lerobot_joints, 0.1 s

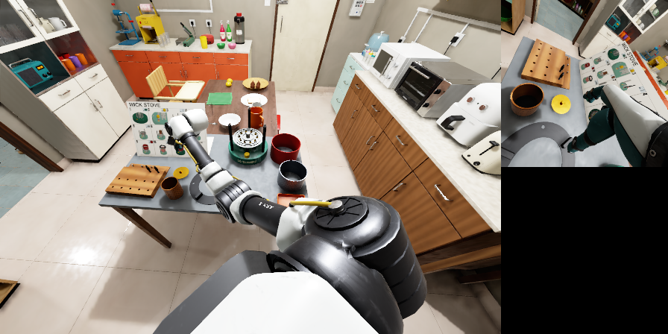R joints 44 0 72 10 -79 -15, 651 -200 183, 1 0 -100, 96 29 0, 94, tips 15 -8 124, 24 101 125, 6 101 125, -10 41 66, -21 39 59. Torso joints 413. Base. Head -41 49. Camera 55 -55 713, 49 -43 -76, -66 -75 0
{"j1.pos": 43.9, "j2.pos": -0.1, "j3.pos": 72.0, "j4.pos": 9.8, "j5.pos": -79.4, "j6.pos": -15.4, "grip.pos": 98, "thumb_x.pos": 14.7, "thumb_y.pos": -7.6, "thumb_z.pos": 124.3, "index_x.pos": 23.8, "index_y.pos": 101.5, "index_z.pos": 125.4, "middle_x.pos": 5.9, "middle_y.pos": 100.8, "middle_z.pos": 125.4, "ring_x.pos": -9.7, "ring_y.pos": 40.5, "ring_z.pos": 65.8, "little_x.pos": -21.5, "little_y.pos": 38.8, "little_z.pos": 59.4, "t1.pos": 413.4, "forward.pos": 0.0, "left.pos": 0.0, "turn_left.pos": 0.0, "pan.pos": -41.4, "tilt.pos": 48.7}

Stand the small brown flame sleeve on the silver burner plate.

{"j1.pos": 41.9, "j2.pos": -5.7, "j3.pos": 72.1, "j4.pos": 7.5, "j5.pos": -78.2, "j6.pos": -19.0, "grip.pos": 98, "thumb_x.pos": 14.7, "thumb_y.pos": -7.5, "thumb_z.pos": 124.4, "index_x.pos": 23.7, "index_y.pos": 101.4, "index_z.pos": 125.4, "middle_x.pos": 5.8, "middle_y.pos": 101.0, "middle_z.pos": 125.4, "ring_x.pos": -9.8, "ring_y.pos": 40.4, "ring_z.pos": 65.1, "little_x.pos": -21.3, "little_y.pos": 38.9, "little_z.pos": 59.5, "t1.pos": 413.3, "forward.pos": -0.1, "left.pos": -0.1, "turn_left.pos": 0.0, "pan.pos": -41.4, "tilt.pos": 48.7}
